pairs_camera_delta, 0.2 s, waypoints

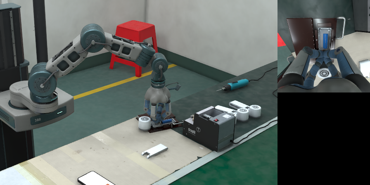R 80 115 1966, -1 90 43, -36 40 -84, 0, tips 0 -9 153, 9 0 152, 0 9 154, -9 0 154. Camera 964, 3 -91 -42

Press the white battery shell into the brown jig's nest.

position x=-1 y=+2 z=+0 rotation rx=-0.4 ry=-0.4 rz=+1.1 grip=+1 thumb thumb_x=+0 thumb_y=+5 thumb_z=-1 index index_x=-10 index_y=+0 index_z=-6 middle middle_x=+0 middle_y=-13 middle_z=-8 ring ring_x=+12 ring_y=+0 ring_z=-7
